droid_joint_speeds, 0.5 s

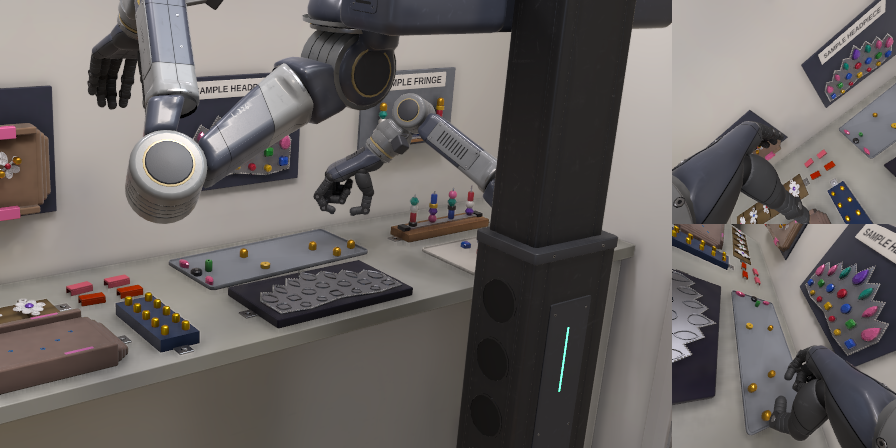R joints 23 14 -37 105 32 -83 -34, 434 -49 895, 2 4 -100, 57 82 5, 14, tips 18 26 106, 18 67 108, 6 44 74, -10 41 66, -21 39 60. L joints 91 69 -43 116 79 -104 10, 355 402 1149, 0 0 -100, -100 0 0, 96, tips 15 12 123, 21 -106 124, 4 -106 125, -13 -107 122, -28 -104 102. Torso joints 625. Base. Camera -941 947 1434, 77 -55 -31, -57 -82 6

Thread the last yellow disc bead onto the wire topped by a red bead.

[-0.66, 0.32, -0.22, -0.48, -0.04, 0.44, 0.42, 0.85, 0.000, 0.000, 0.000, 0.000, 0.000, 0.000, 0.000, 0.000, 0.000, 0.000, 0.000, 0.000, 0.000, 0.000, 0.000, 0.00, 0.00, 0.00, 0.00, 0.00, 0.00, 0.00, 0.00, 0.000, 0.000, 0.000, 0.000, 0.000, 0.000, 0.000, 0.000, 0.000, 0.000, 0.000, 0.000, 0.000, 0.000, 0.000, 0.000, 0.000, 0.000, 0.000]
